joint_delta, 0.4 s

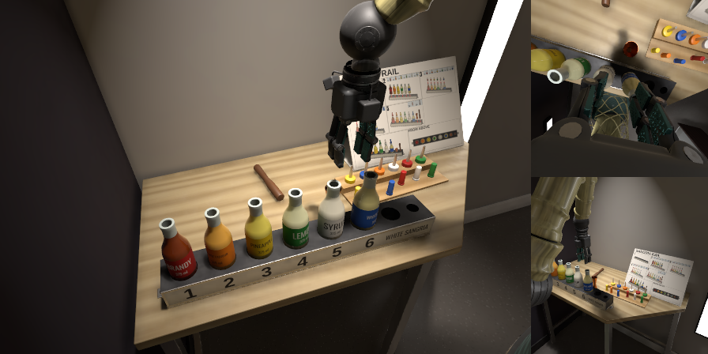R joints 156 15 20 126 -36 -39 59, 577 -144 259, 3 1 -100, -30 -95 -1, 47. Torso joints 603. Camera 208 276 623, 68 -40 -61, -55 -84 -6

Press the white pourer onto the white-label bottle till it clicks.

R483562427478448493432500
